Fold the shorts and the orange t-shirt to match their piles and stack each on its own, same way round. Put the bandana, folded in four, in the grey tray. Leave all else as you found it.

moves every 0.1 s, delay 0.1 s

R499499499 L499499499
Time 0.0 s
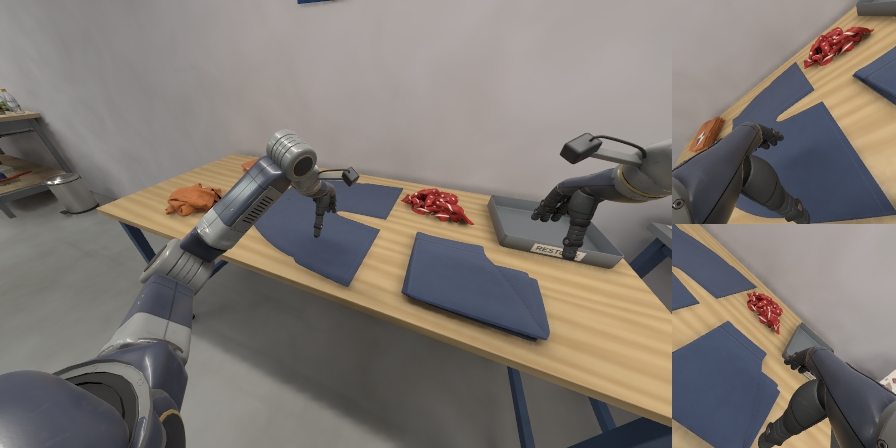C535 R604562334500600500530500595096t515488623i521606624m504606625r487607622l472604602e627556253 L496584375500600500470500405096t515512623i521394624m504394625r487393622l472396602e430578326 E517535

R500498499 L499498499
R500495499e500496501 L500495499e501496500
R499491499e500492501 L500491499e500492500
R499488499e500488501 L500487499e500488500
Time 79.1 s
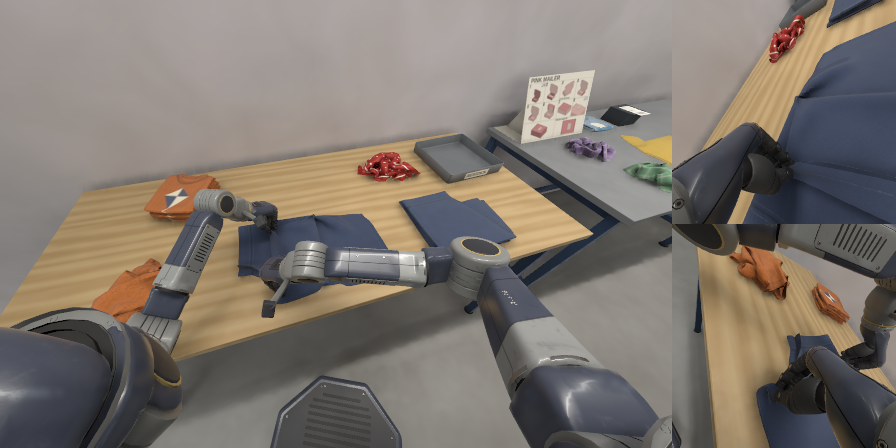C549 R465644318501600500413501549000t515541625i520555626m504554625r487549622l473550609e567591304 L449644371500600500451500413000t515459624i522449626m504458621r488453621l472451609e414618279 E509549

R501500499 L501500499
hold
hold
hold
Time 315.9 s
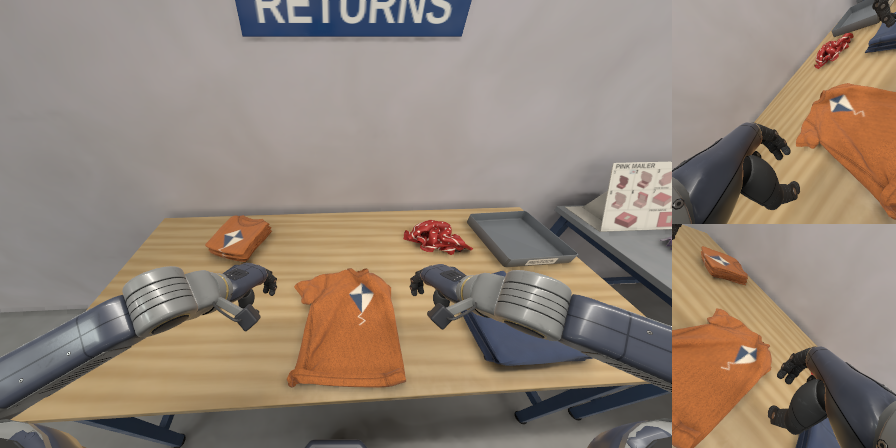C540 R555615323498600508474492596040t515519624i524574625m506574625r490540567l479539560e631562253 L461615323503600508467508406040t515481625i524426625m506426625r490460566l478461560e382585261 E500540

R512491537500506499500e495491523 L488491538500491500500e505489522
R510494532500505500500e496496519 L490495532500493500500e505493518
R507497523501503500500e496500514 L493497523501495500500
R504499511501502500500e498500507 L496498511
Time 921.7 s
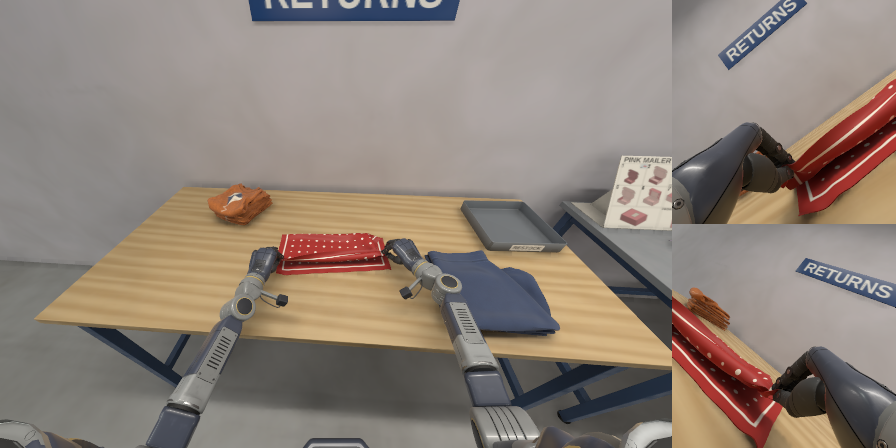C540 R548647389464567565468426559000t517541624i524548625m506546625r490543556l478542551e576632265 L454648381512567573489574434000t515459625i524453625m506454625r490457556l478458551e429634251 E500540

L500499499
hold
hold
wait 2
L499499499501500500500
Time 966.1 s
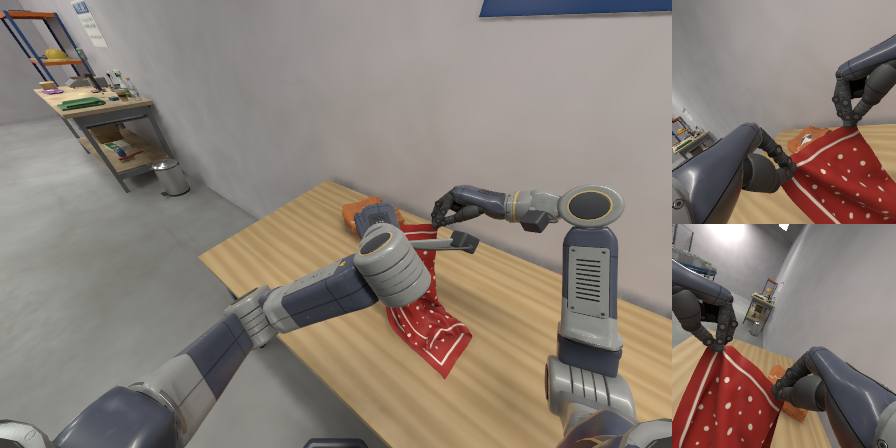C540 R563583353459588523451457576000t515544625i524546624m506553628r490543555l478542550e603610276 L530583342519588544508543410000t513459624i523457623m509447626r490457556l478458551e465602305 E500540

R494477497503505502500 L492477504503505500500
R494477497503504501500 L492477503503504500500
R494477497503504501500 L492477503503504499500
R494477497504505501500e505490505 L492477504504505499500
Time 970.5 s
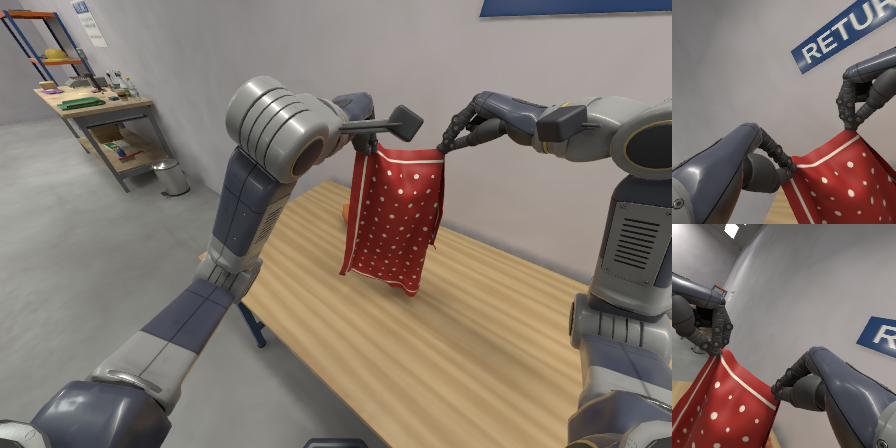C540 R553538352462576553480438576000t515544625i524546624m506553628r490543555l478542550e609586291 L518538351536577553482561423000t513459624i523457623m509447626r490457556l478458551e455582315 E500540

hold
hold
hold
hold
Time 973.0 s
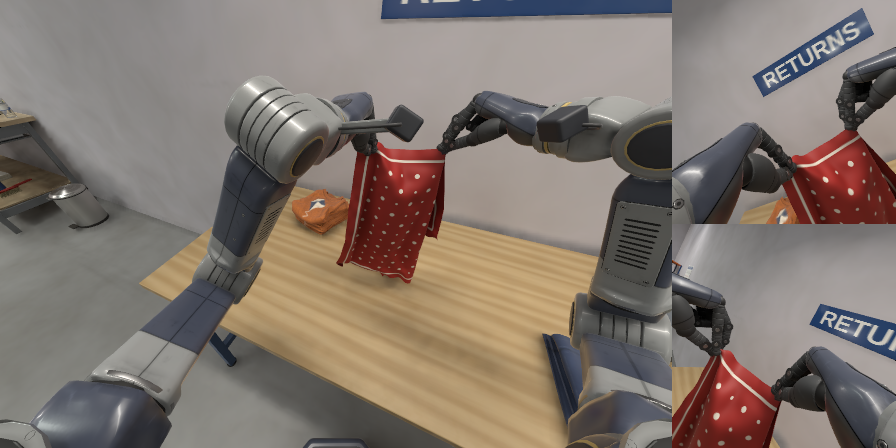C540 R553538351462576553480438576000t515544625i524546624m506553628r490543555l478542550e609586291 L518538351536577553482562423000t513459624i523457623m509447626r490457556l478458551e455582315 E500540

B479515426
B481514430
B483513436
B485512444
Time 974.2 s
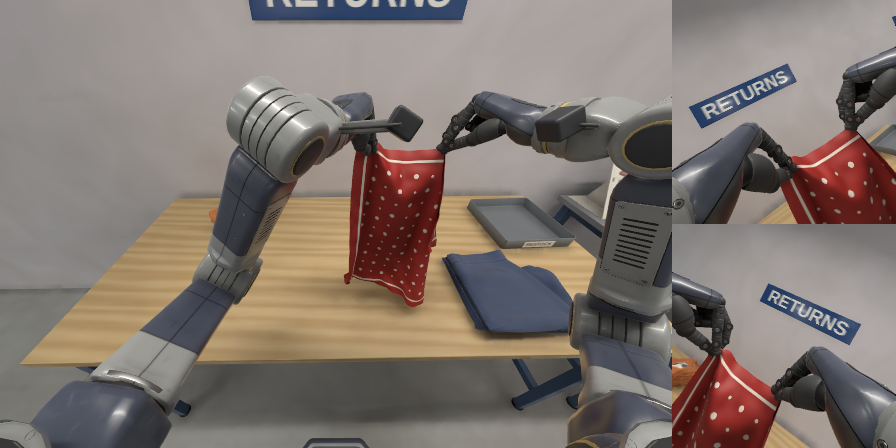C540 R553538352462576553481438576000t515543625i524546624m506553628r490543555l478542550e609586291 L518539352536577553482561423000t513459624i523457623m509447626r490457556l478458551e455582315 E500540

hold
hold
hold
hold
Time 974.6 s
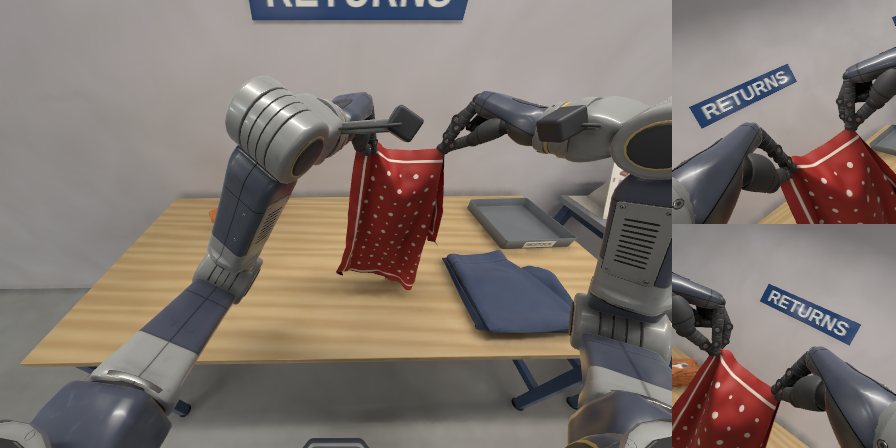C540 R553538352462576553480438576000t515543625i524546624m506553628r490543555l478542550e609586291 L518538351536577553482562423000t513459624i523457623m509447626r490457556l478458551e455582315 E500540

hold
hold
hold
hold
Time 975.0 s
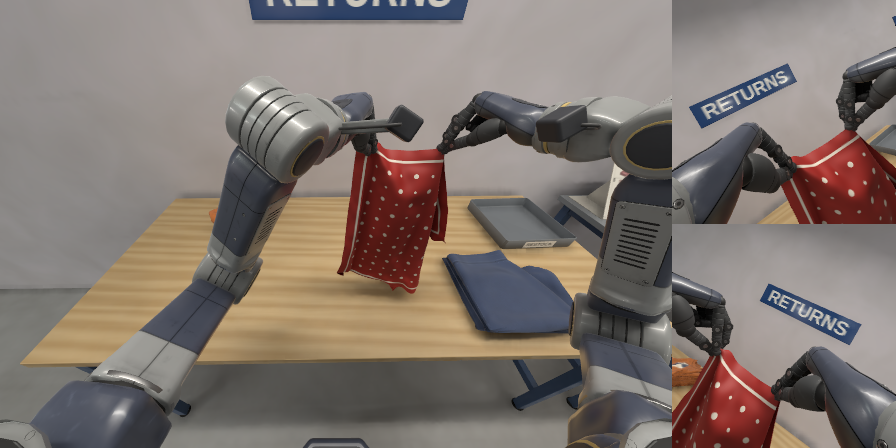C540 R553538352462576553480438576000t515543625i524546624m506553628r490543555l478542550e609586291 L518538351536577553482561423000t513459624i523457623m509447626r490457556l478458551e455582315 E500540

hold
hold
hold
hold
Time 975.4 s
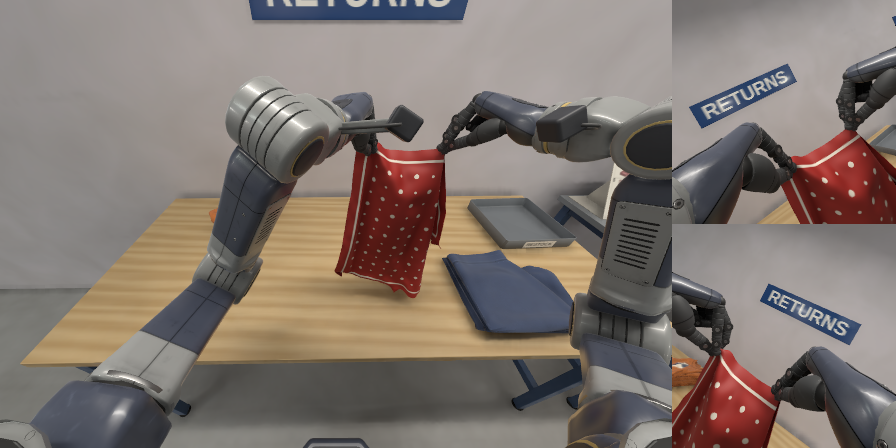C540 R553538352462576553480438576000t515543625i524546624m506553628r490543555l478542550e609586291 L518538351536577553482561423000t513459624i523457623m509447626r490457556l478458551e455582315 E500540

hold
hold
hold
hold
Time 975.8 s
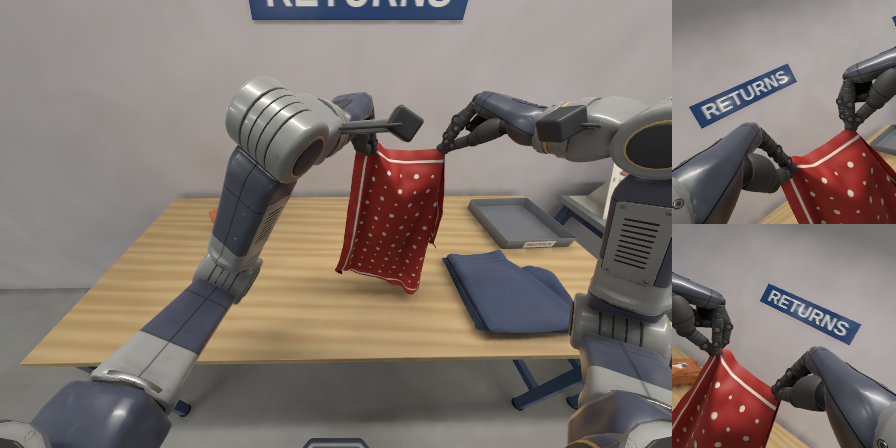C540 R553538352462576553480438576000t515543625i524546624m506553628r490543555l478542550e609586291 L518538351536577553482561423000t513459624i523457623m509447626r490457556l478458551e455582315 E500540

hold
hold
hold
hold
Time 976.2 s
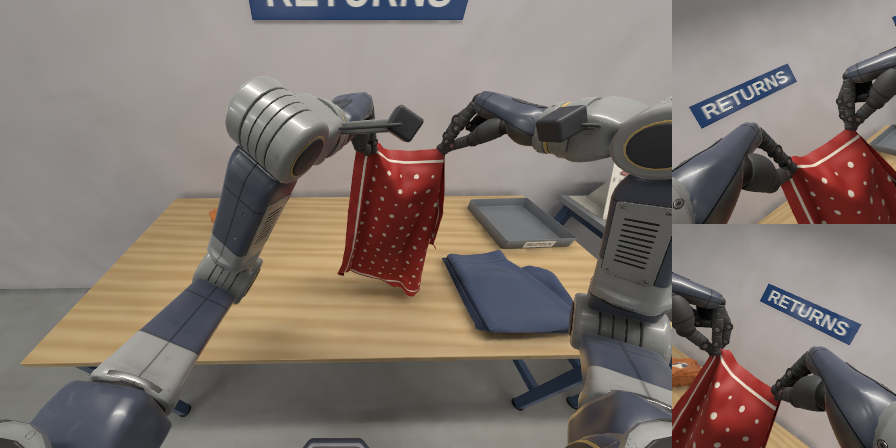C540 R553538352462576553480438576000t515543625i524546624m506553628r490543555l478542550e609586291 L518538351536577553482561423000t513459624i523457623m509447626r490457556l478458551e455582315 E500540

hold
hold
hold
hold
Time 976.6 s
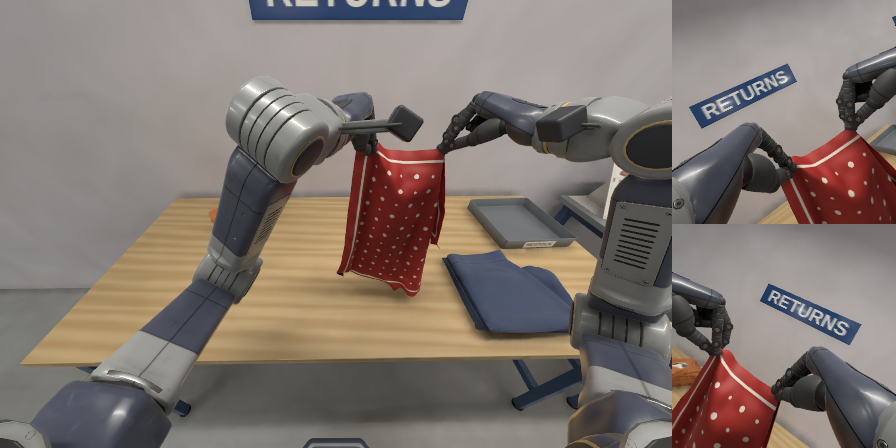C540 R553538352462576553480438576000t515543625i524546624m506553628r490543555l478542550e609586291 L518538351536577553482561423000t513459624i523457623m509447626r490457556l478458551e455582315 E500540

hold
hold
hold
hold
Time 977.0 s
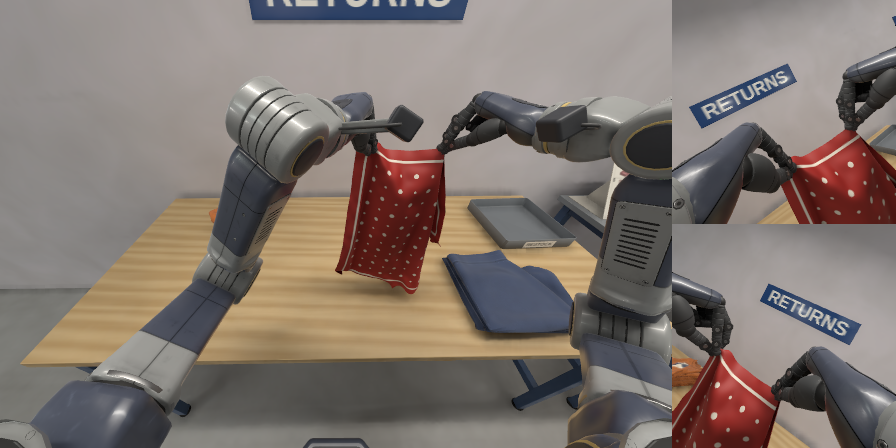C540 R553538352462576553480438576000t515543625i524546624m506553628r490543555l478542550e609586291 L518538351536577553482561423000t513459624i523457623m509447626r490457556l478458551e455582315 E500540

hold
hold
hold
hold
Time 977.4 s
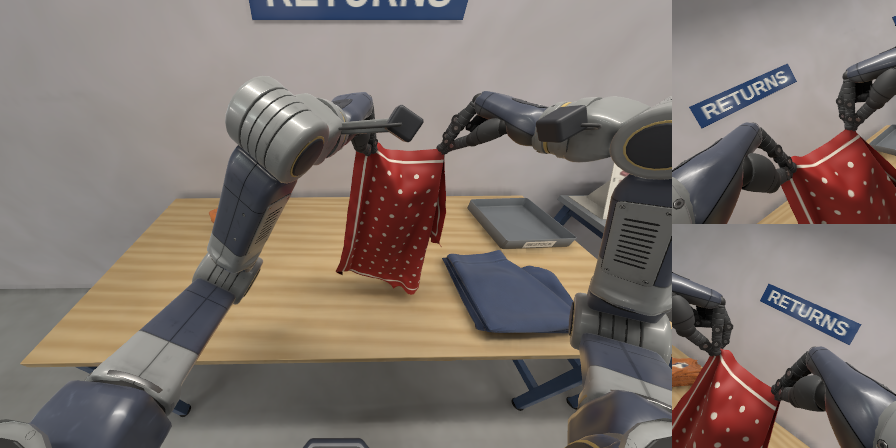C540 R553538352462576553480438576000t515543625i524546624m506553628r490543555l478542550e609586291 L518538351536577553482561423000t513459624i523457623m509447626r490457556l478458551e455582315 E500540

hold
hold
hold
hold
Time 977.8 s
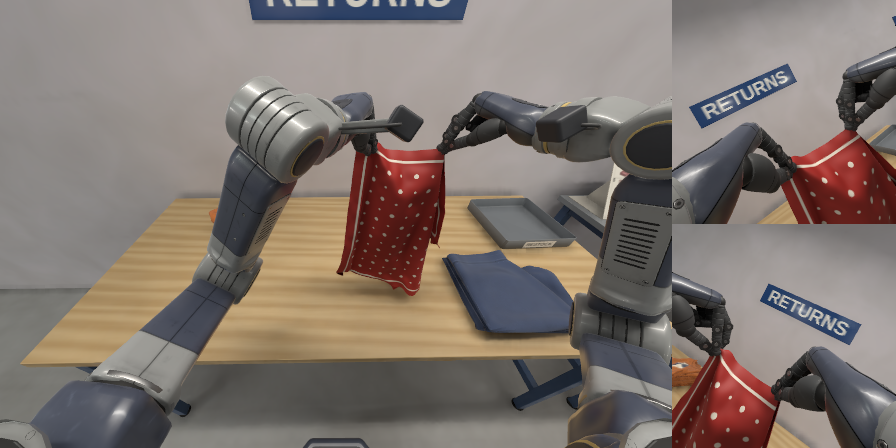C540 R553538352462576553480438576000t515543625i524546624m506553628r490543555l478542550e609586291 L518538351536577553482561423000t513459624i523457623m509447626r490457556l478458551e455582315 E500540

hold
hold
hold
hold
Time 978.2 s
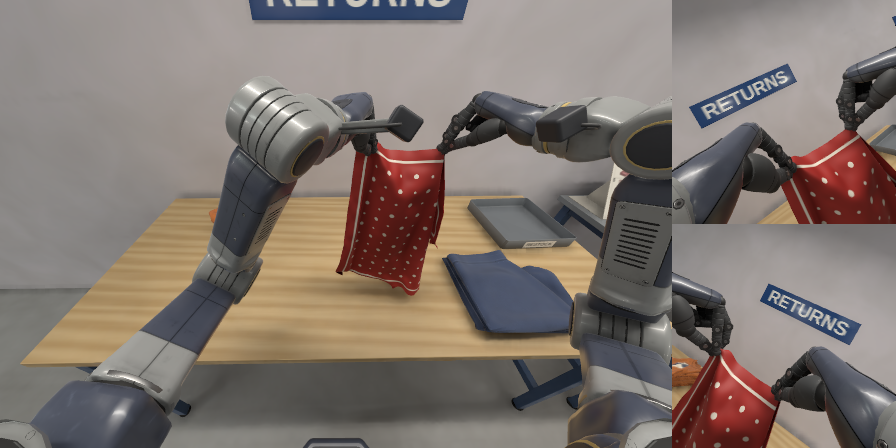C540 R553538352462576553480438576000t515543625i524546624m506553628r490543555l478542550e609586291 L518538351536577553482561423000t513459624i523457623m509447626r490457556l478458551e455582315 E500540

R497499500499500500500 L498496501501500500500
R494500502498499500500 L497492503502501501500
R491501504498499501500 L495487507503501501500
R489501506497499501500 L493484509504501501500
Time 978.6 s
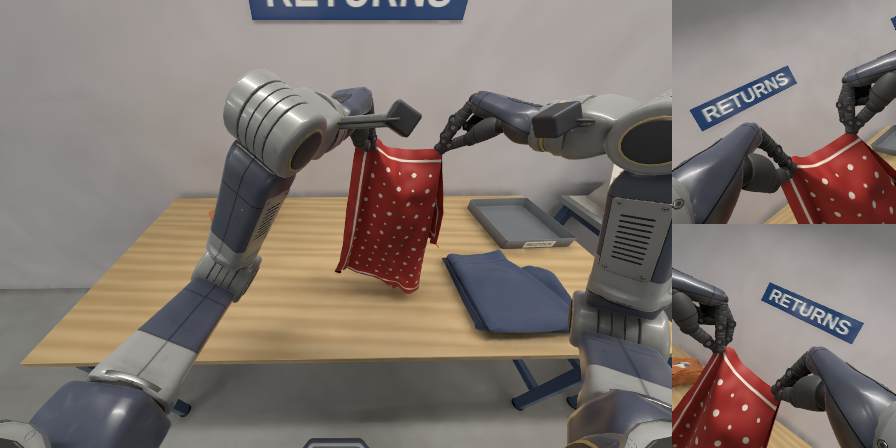C540 R552539353462577551480439577000t515544625i524546624m506553628r490543555l478542550e608585291 L518536353536576554481563425000t513459624i523457623m509447626r490457556l478458551e455581315 E500540

R488501507496498501500 L493483509504501502500
R487501507496498501500 L493483509504501502500
R486502507496498501500 L493484509504501502500
R486503507496498501500 L493483509504501502500
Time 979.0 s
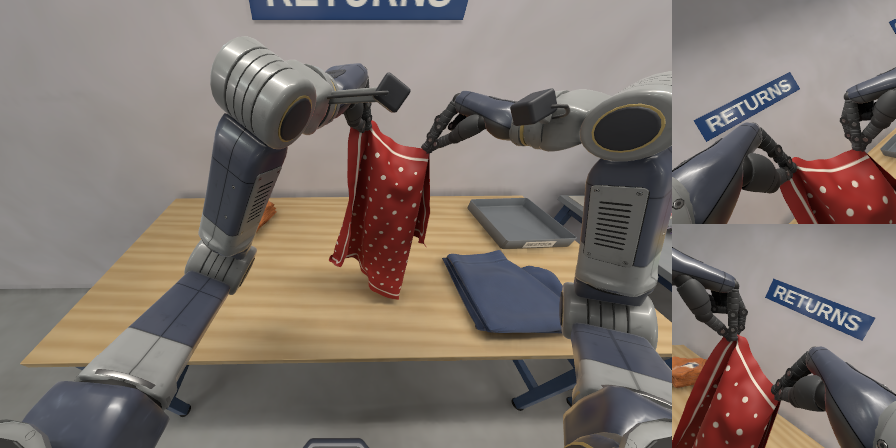C540 R547539356459579545479444580000t515544625i524546624m506553628r490543555l478542550e606583294 L515529358534574558478566428000t513459624i523457623m509447626r490457556l478458551e453577316 E500540

R485502507496498501500 L493483508504501501500
R485502508496498502500 L493483508505502501500
R484503508495498503500 L492484508505502502500
R483503509495498504500 L491483507505502502500
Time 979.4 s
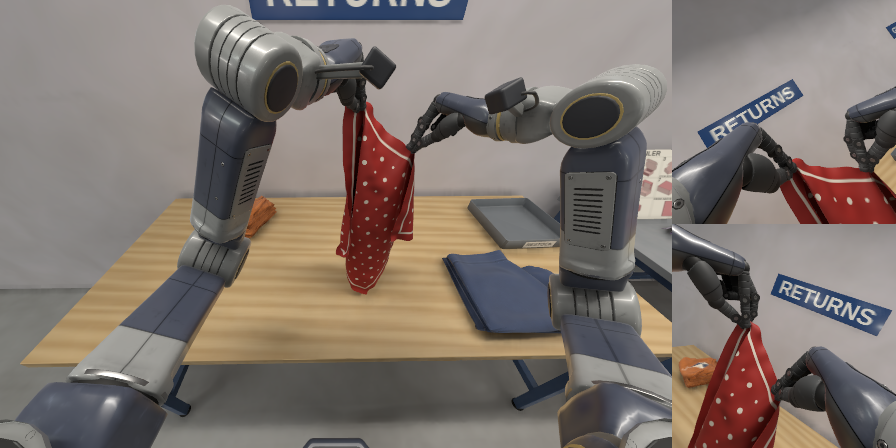C540 R541541360456581538478449583000t515544625i524546624m506553628r490543555l478542550e603581298 L513522362534571562474570433000t513459624i523457623m509447626r490457556l478458551e452573317 E500540

R482503509495497504500 L491483507505502501500
R482503509494497504500 L492484506504502501500
R485502507495498504500 L493487504504502501500
R489502505497498503500 L494490503503501501500
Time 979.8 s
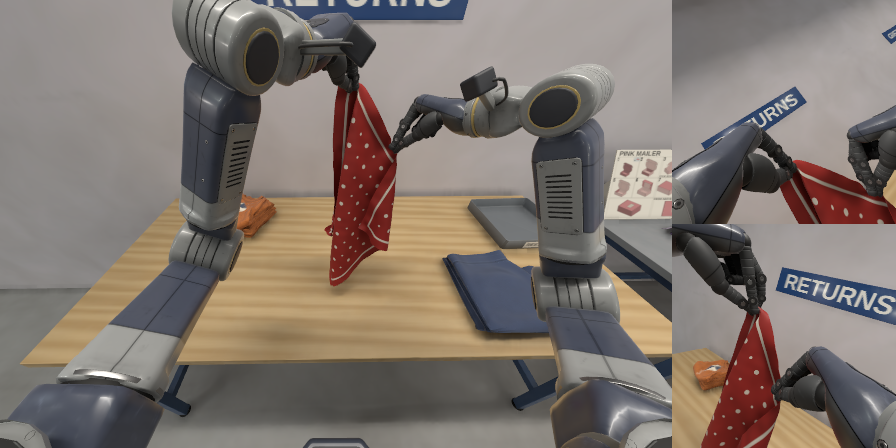C540 R533543364449581529477455586000t515544625i524546624m506553628r490543555l478542550e598581302 L509515366534568565471573439000t513459624i523457623m509447626r490457556l478458551e450569317 E500540

R494501502
Li497504498
hold
Li498505498
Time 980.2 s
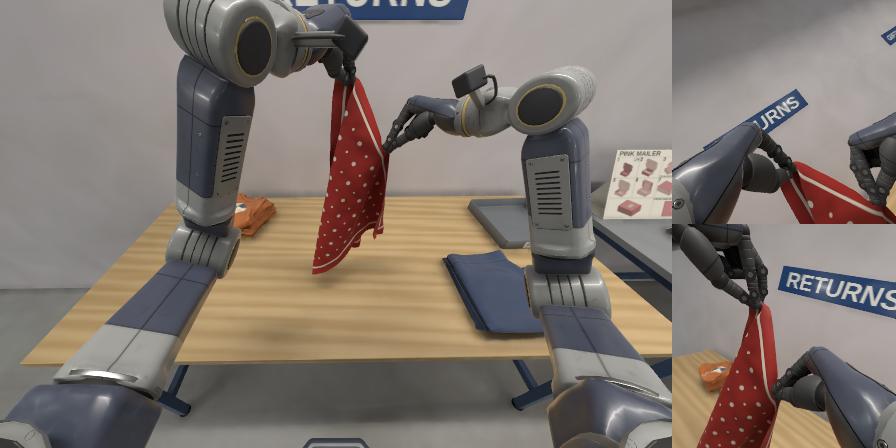C540 R531543365447581527477456587000t515544625i524546624m506553628r490543555l478542550e596581303 L508513367534567566470574440000t513459624i522457623m509447626r490457556l478458551e449568317 E500540

hold
L499499499
hold
Rt502517494i498498499m500490494r500499502l500499501
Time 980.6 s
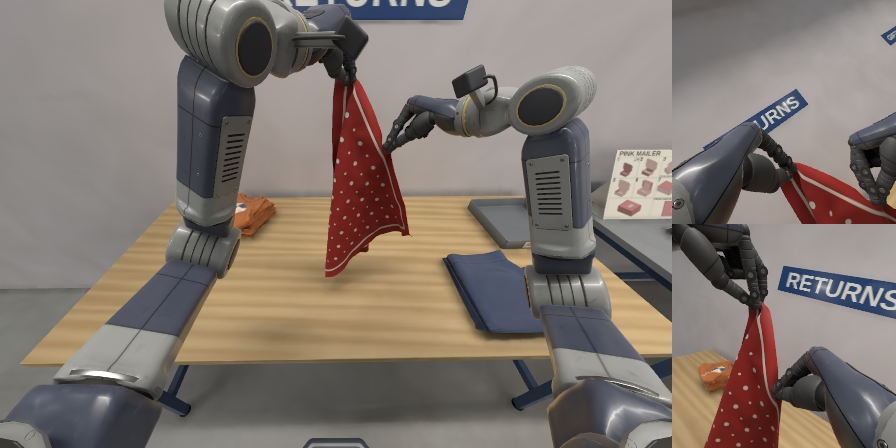C540 R531543365447581527477456587000t515544625i524546624m506553628r490543555l478542550e596581303 L508513367534567566470574440000t513459624i523457623m509447626r490457556l478458551e449568317 E500540

Rt501496499i501510502m500506497r500497503l501498505
Rt500480500i501524502m500519499r500498508l501497506
Rt501475499i500529501m499522498r500499508l500499505
Rt500477499m500517499l500500502
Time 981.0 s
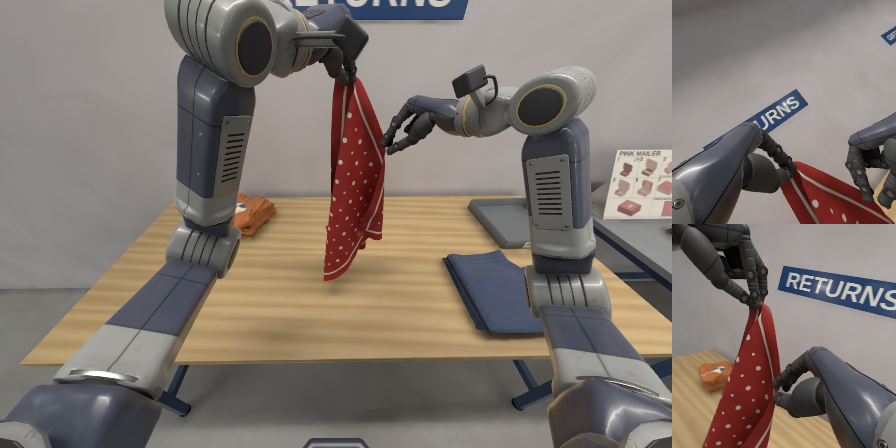C540 R531543365447581527477456587015t515533625i525561627m507566626r490540561l479539556e596581303 L508513367534567566470574440000t513459624i523457623m509447626r490457556l478458551e449568317 E500540

Rt500488499r500500502l500500502
Rr500500502
Rl501500502
hold
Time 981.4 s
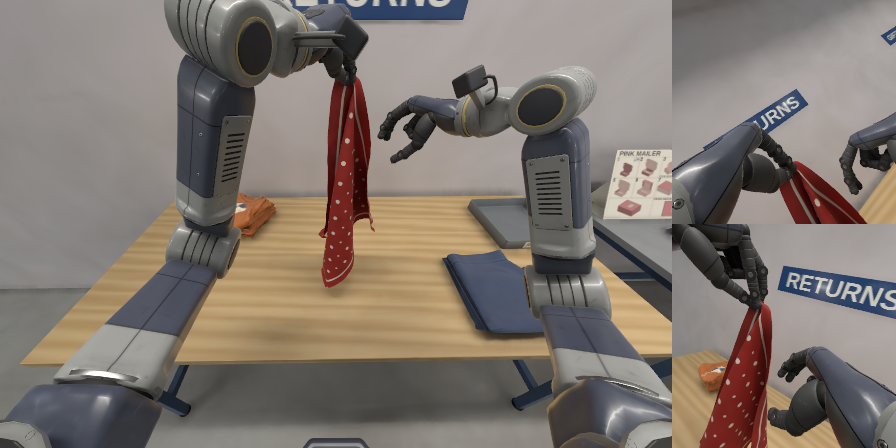C540 R531543365447581527477456587046t515516624i524577626m507577625r490540566l478539558e596581303 L508513367534567566470574440000t513459624i523457623m509447626r490457556l478458551e449568317 E500540

hold
Rl500500501
hold
R504501497499500500500
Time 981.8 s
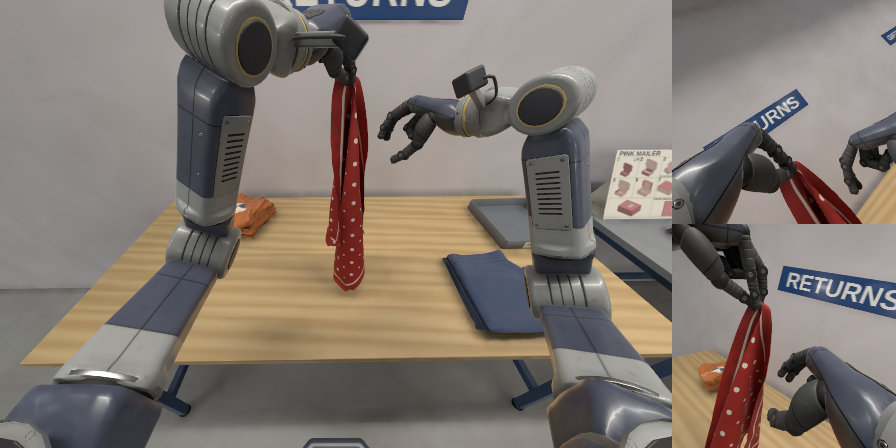C540 R531543365447581527477456587046t515516624i524577626m507577625r490540566l479539559e596581303 L508513367534567566470574440000t513459624i523457623m509447626r490457556l478458551e449568317 E500540

R510502495497501501500
R517504492495502502500e510503492
R523507490494502503500e512507489
R526510489494503503500e511510488
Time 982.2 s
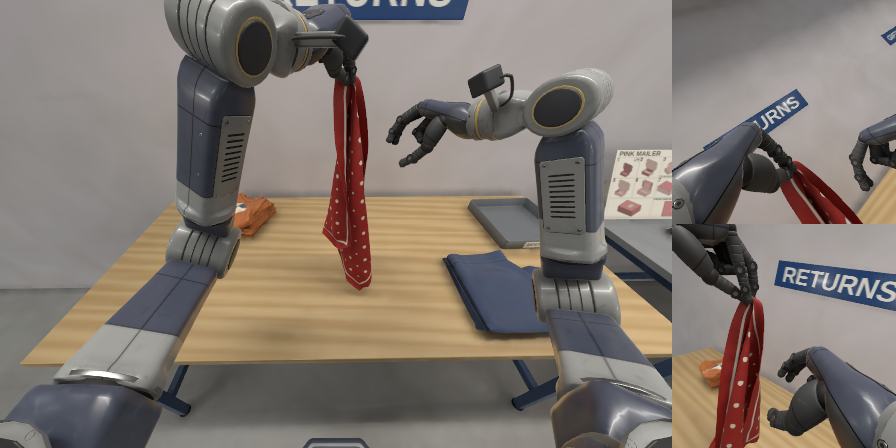C540 R537545363446581524480460589046t515516624i524577626m507577625r490540566l479539560e599582301 L508513367534567566470574440000t513459624i523457623m509447626r490457556l478458551e449568317 E500540

R525511490494503502500e511508488
R522513490493503503500
R520513490494503504500
R519515490494503504500
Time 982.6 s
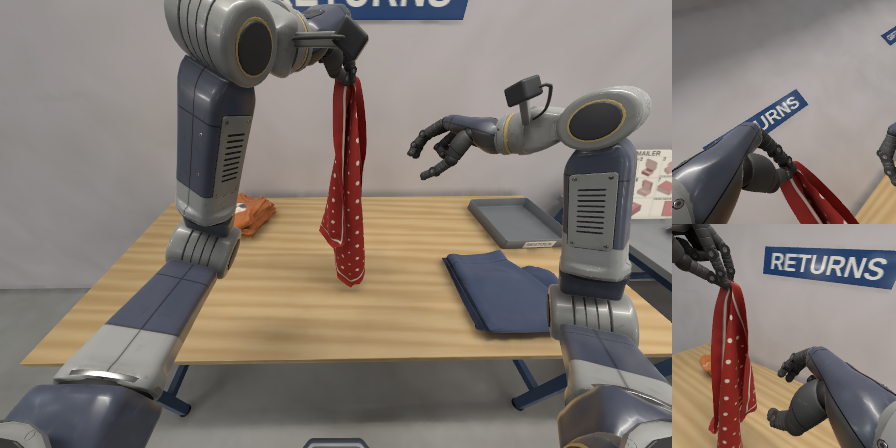C540 R548551359443580519486468594046t515516624i524577626m507577625r490540566l479539560e603586296 L508513367534567566470574440000t513459624i523457623m509447626r490457556l478458551e449568317 E500540

R519518490494503505500
R518520490495504506500
R517522490495504506500
R516523490495504506500
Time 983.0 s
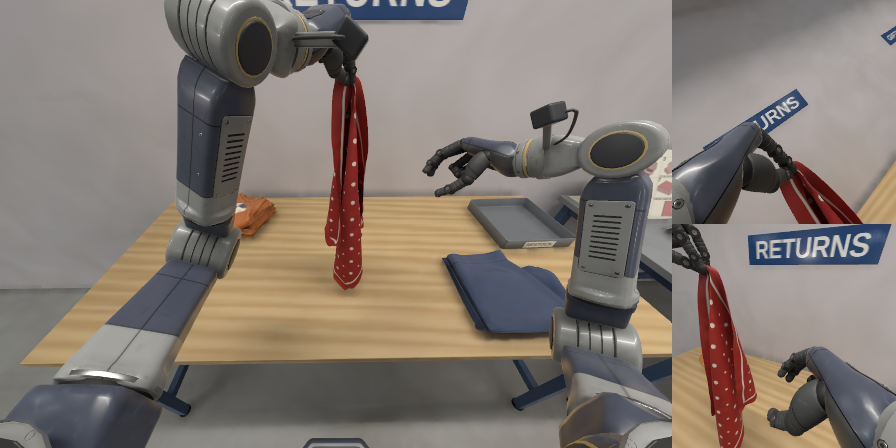C540 R556559355438576516494475597046t515516624i524577626m507577625r490540566l479539560e605594289 L508513367534567566470574440000t513459624i523457623m509447626r490457556l478458551e449568317 E500540

R515524490495504506500
R514526490495504505500
R514527491495504505500
R513527493495504506500
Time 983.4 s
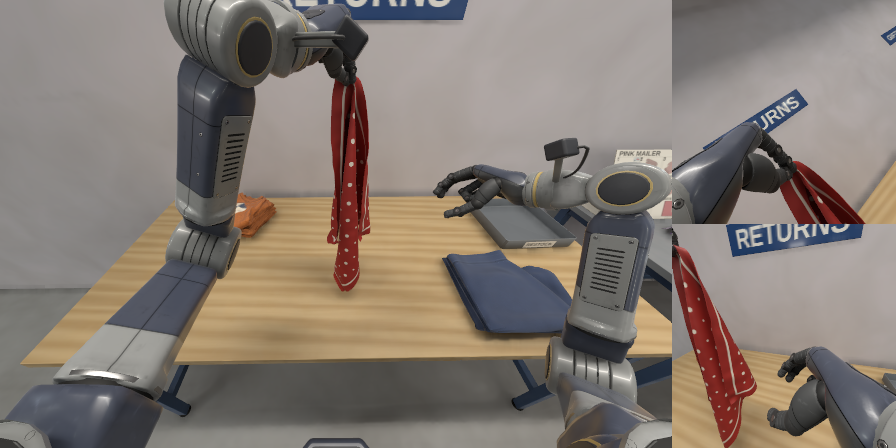C540 R563570351432572514502482598046t515516624i524577626m507577625r490540566l479539560e604605281 L508513367534567566470574440000t513459624i523457623m509447626r490457556l478458551e449568317 E500540

R511526495495504506500
R510526496496505506500e492519482
R510527497496506507500
R509528497496506508500
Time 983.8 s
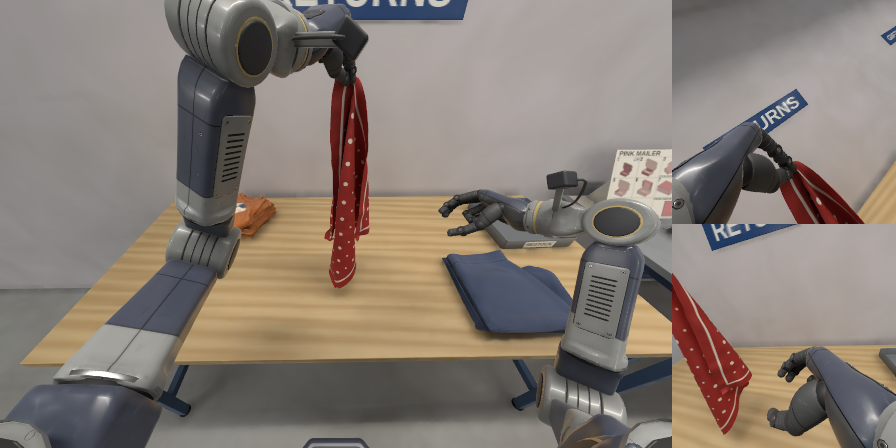C540 R568582349426566515510489599046t515516624i524577626m507577625r490540566l479539560e601615273 L508513367534567566470574440000t513459624i523457623m509447626r490457556l478458551e449568317 E500540

R508527498497506509500
R507528498498507509500
R506529498497507509500
R504525497498505507500
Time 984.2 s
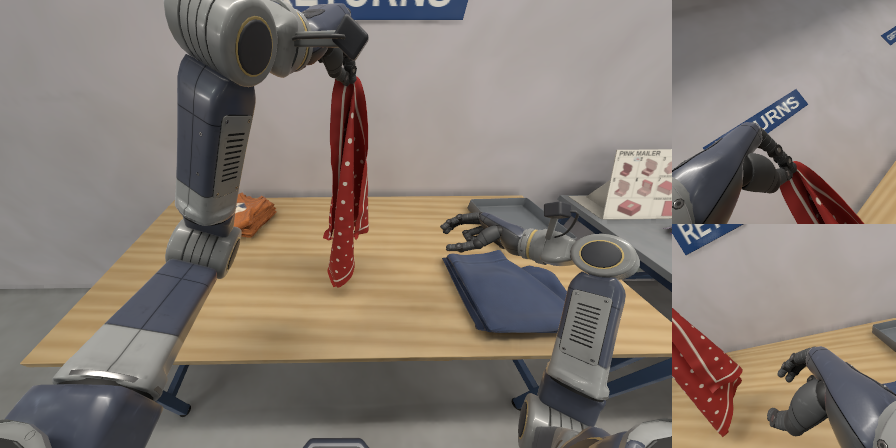C540 R572594349419555520521496598046t515516624i524577626m507577625r490540566l479539560e593624265 L508513367534567566470574440000t513459624i523457623m509447626r490457556l478458551e449568317 E500540

R503519498499504505500
R501511499499503503500
hold
hold
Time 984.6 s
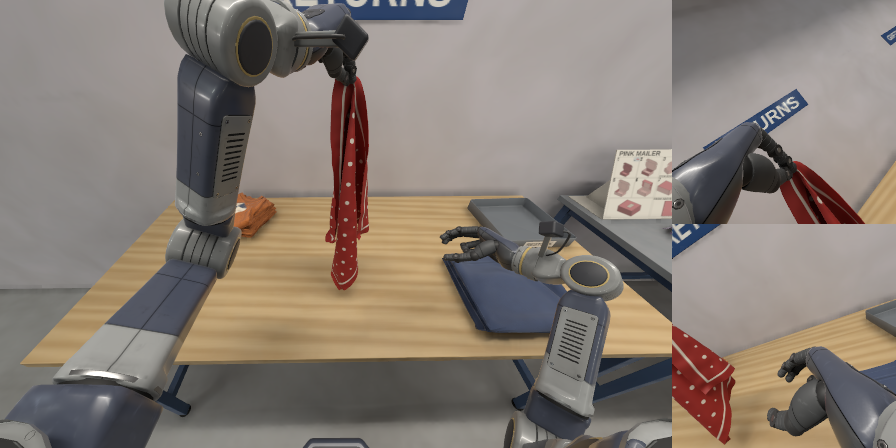C540 R573601349416550523526500596046t515516624i524577626m507577625r490540566l479539560e586629259 L508513367534567566470574440000t513459624i523457623m509447626r490457556l478458551e449568317 E500540

hold
hold
hold
hold
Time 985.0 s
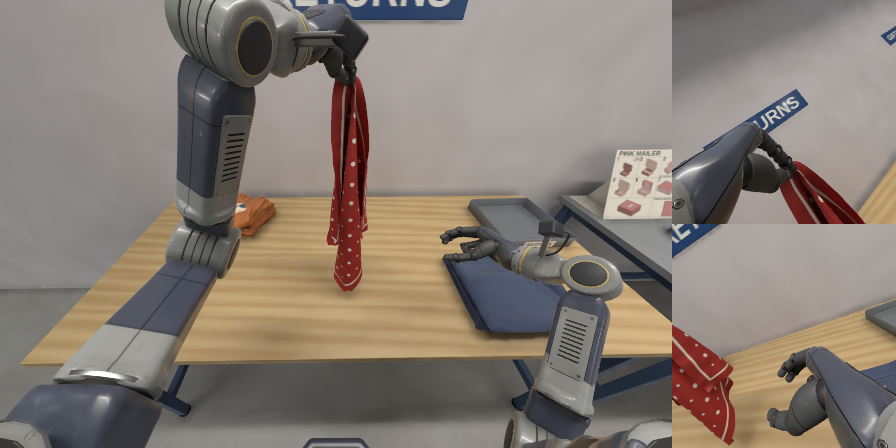C540 R573601349417550523526500596046t515516624i524577626m507577625r490540566l479539560e586629259 L508513367534567566470574440000t513459624i523457623m509447626r490457556l478458551e449568317 E500540

hold
hold
hold
hold
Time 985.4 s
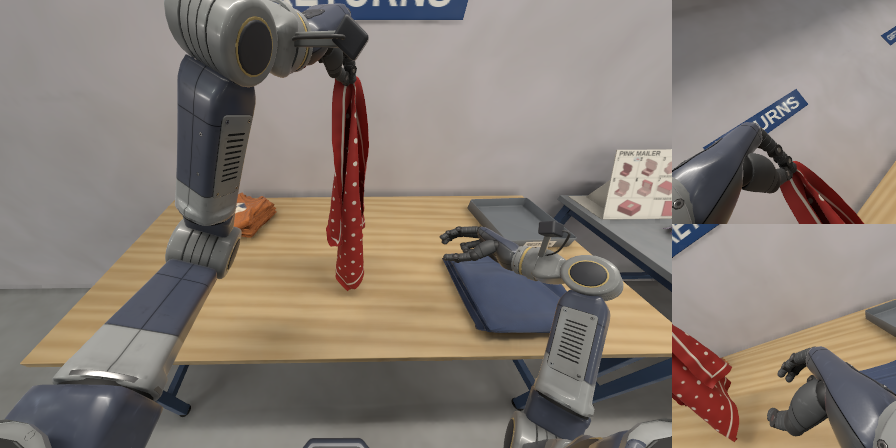C540 R573601349417550523526500596046t515516624i524577626m507577625r490540566l479539560e586629259 L508513367534567566470574440000t513459624i523457623m509447626r490457556l478458551e449568317 E500540

hold
hold
hold
hold
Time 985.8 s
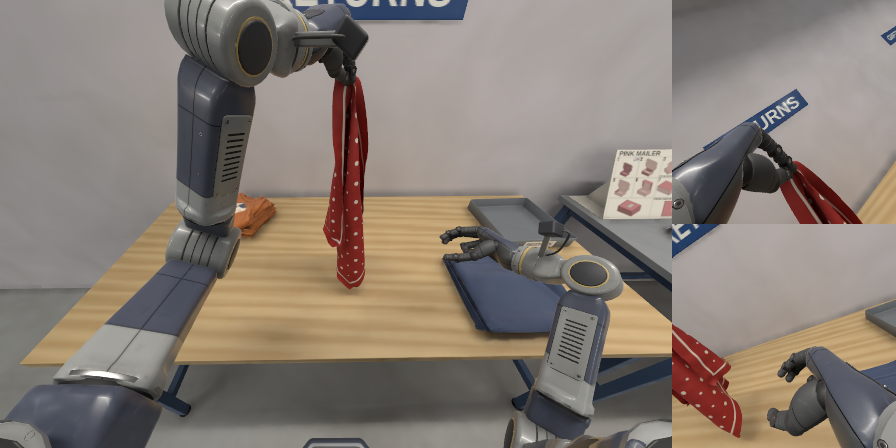C540 R573601349417550523526500596046t515516624i524577626m507577625r490540566l479539560e586629259 L508513367534567566470574440000t513459624i523457623m509447626r490457556l478458551e449568317 E500540

hold
hold
hold
hold
R493498499500502501500t500505500i500495499m500496500
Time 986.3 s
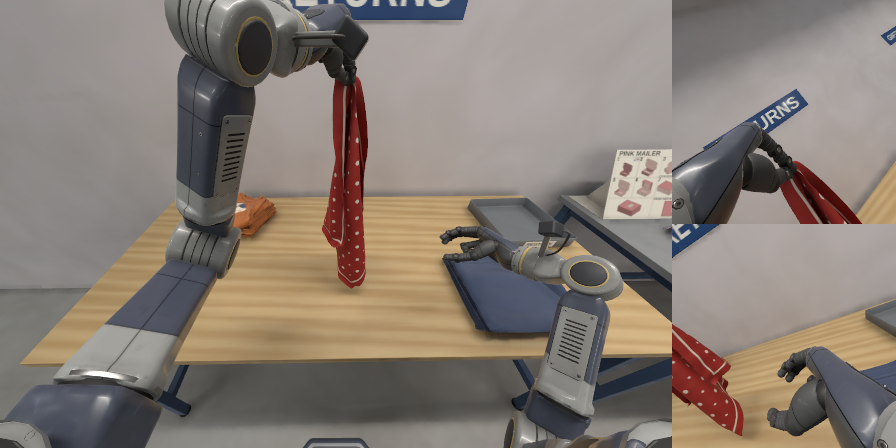C540 R573601349417550523526500596046t515516624i524577626m507577625r490540566l479539560e586629259 L508513367534567566470574440000t513459624i523457623m509447626r490457556l478458551e449568317 E500540

R487497499501505501500
R479496500501508502500t500505500i500496500m500496500
R474496501501511503500t500504500r500500499
R472496502502512503500t501516496i499492498m499493498r500500497l500500498
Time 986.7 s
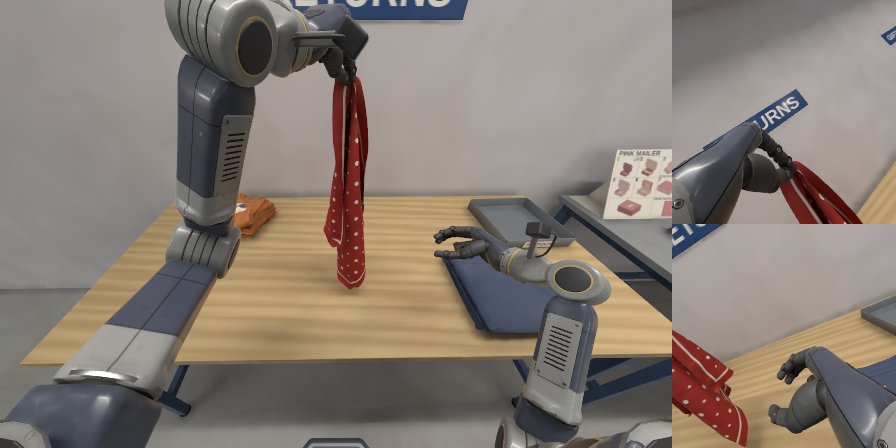C540 R567600350418548531535500594036t515521624i524572625m507573625r490540566l479539560e582631258 L508513367534567566470574440000t513459624i523457623m509447626r490457556l478458551e449568317 E500540

R472497502502512503500t500505499i499497499m500498499r500500499l500500499
R472498502501512503500t500496501i500502501m500501501r500500501l501500500
R473498503501512502500
R473499504502511502500m500501501l500500501
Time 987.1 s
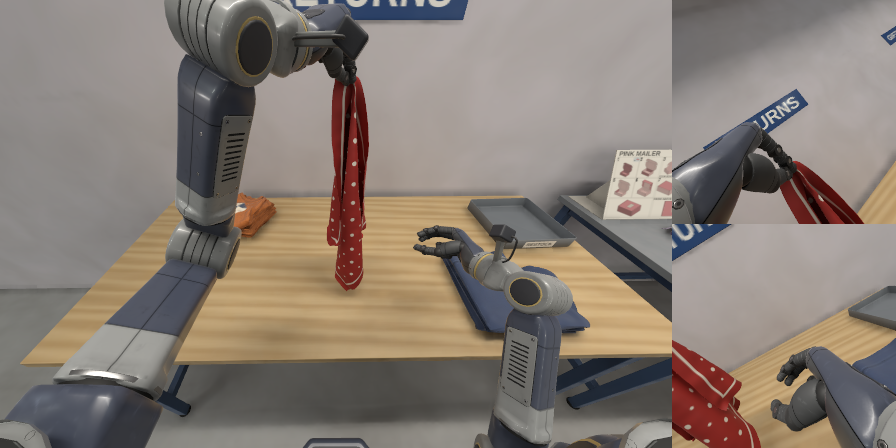C540 R555599352423544546552500586030t515525624i523570625m506571625r490540566l479539559e572635253 L509513367534567566470574440000t513459624i523457623m509447626r490457556l478458551e449568317 E500540

R473499504502511503500i500501500
R474500505502511503500
R474501507502510502500
R474503509502510501500
